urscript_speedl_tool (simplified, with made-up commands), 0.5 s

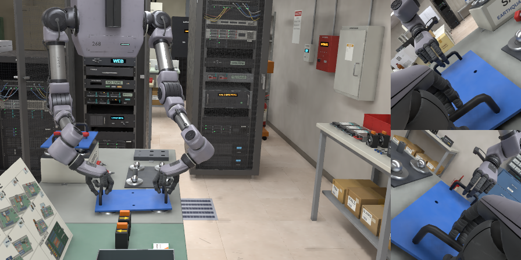R -333 617 1519, 20 98 4, 97 -20 16, 23, tips 16 28 123, 22 66 125, 5 67 125, -11 40 66, -27 38 59. L -96 617 1557, -20 98 -4, 97 20 16, 26, tips 15 -26 124, 22 -68 125, 5 -67 125, -11 -40 66, -27 -38 60. Base. Camera 668, 1 23 97, 100 -4 0

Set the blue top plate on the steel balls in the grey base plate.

right: speedl(in_tool([0.000, 0.000, 0.001, 0.00, 0.00, 0.00]), a=5)
right: rq_move(215)
right: set_thumb([-0.001, 0.007, 0.003])
right: set_index([-0.002, -0.010, 0.001])
right: set_middle([0.000, -0.008, 0.002])
right: set_ring([0.000, 0.002, 0.000])
right: set_little([0.000, 0.000, 0.000])
left: speedl(in_tool([0.000, 0.000, 0.000, 0.00, 0.00, 0.00]), a=5)
left: rq_move(213)
left: set_thumb([0.001, -0.011, 0.001])
left: set_index([0.000, 0.010, 0.000])
left: set_middle([0.000, 0.011, 0.000])
left: set_ring([0.000, 0.000, 0.000])
left: set_little([0.000, 0.000, 0.000])
set_base([0.000, 0.000, 0.000])
